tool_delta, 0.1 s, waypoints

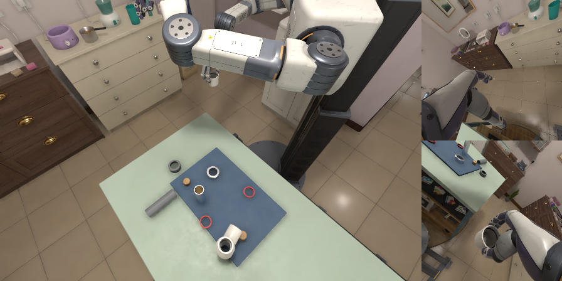R -16 620 787, 0 100 0, -67 0 -75, 50, tips 14 13 124, 24 79 125, 6 79 125, -10 43 56, -22 42 51. L -225 367 835, 0 100 0, 98 0 -21, 96, tips 15 12 123, 24 -105 124, 6 -106 125, -10 -40 66, -21 -39 60. Base. Camera 1529, -3 83 56, 100 4 0

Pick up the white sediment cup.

R500500500500500500486t504541487i498478495m500480494r500500500l501498502 L500500499t500500500i499500500m500500500r500500501l500500501 B500500610
